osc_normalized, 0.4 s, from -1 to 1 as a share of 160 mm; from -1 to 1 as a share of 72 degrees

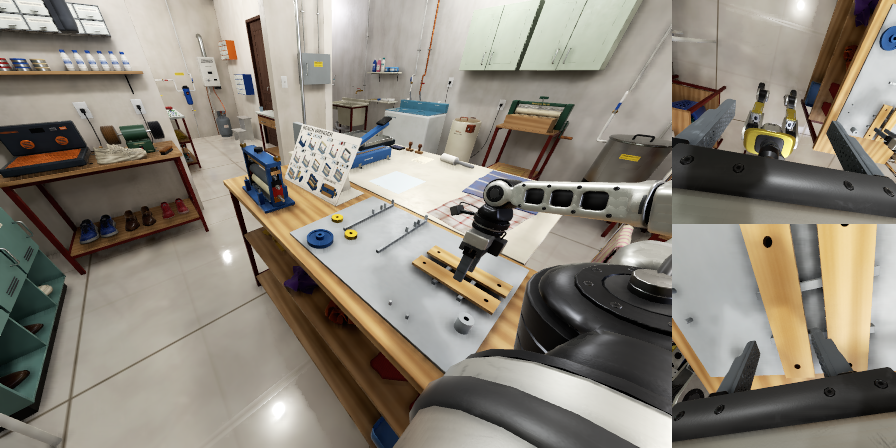R 205 -565 77, 0 19 -98, 0 -98 -19, 62. L 403 16 531, 0 0 -100, 0 -100 0, 110. Base. Head -40 34. Camera 108 -57 496, 63 -53 -56, -64 -77 0

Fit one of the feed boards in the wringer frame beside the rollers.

[0.001, 0.007, -0.174, -0.005, 0.004, 0.007, -0.22, 0.000, 0.000, 0.000, 0.000, 0.000, 0.000, -1.00, 0.000, 0.000, 0.000, 0.000, 0.000]
